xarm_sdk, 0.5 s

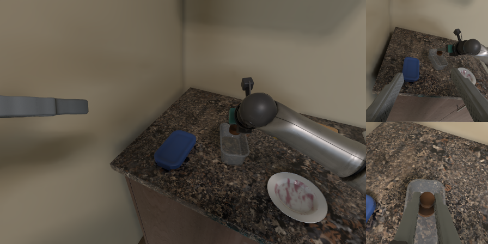R 490 -333 1029, 65 -31 -69, -44 -90 -1, 22. L 340 70 1258, 49 -74 -46, -67 -66 35, 80. Camera 92 -26 1396, 76 -24 -61, -30 -95 0
right.set_servo_cartesian([489.8, -332.7, 1029.3, -179.4, -46.1, -26.5])
right.set_gripper_position(233)
left.set_servo_cartesian([340.0, 69.9, 1258.3, 142.7, -54.9, -13.3])
left.set_gripper_position(850)

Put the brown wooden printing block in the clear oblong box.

right.set_servo_cartesian([491.7, -333.0, 993.4, -179.4, -46.1, -26.4])
right.set_gripper_position(0)
left.set_servo_cartesian([340.2, 70.1, 1258.2, 142.7, -54.9, -13.3])
